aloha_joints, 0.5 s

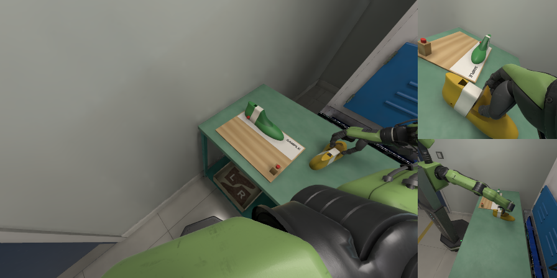R joints -55 88 43 66 78, 259 -661 87, -2 16 -99, 95 31 3, 32, tips 16 22 124, 24 70 126, 6 69 125, -10 43 56. Torso joints 696. Base. Camera 118 -23 650, 53 -18 -83, -31 -95 0
[-0.958, 1.534, 0.743, 1.147, 1.369, 0.34, 0.016, 0.022, 0.124, 0.024, 0.070, 0.126, 0.006, 0.069, 0.125, -0.010, 0.043, 0.056, 0.696, 0.000, 0.000, 0.000]

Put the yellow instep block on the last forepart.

[-0.951, 1.514, 0.765, 1.096, 1.371, 0.18, 0.018, 0.048, 0.116, 0.023, 0.056, 0.122, 0.005, 0.057, 0.121, -0.010, 0.043, 0.056, 0.696, 0.000, 0.000, 0.000]
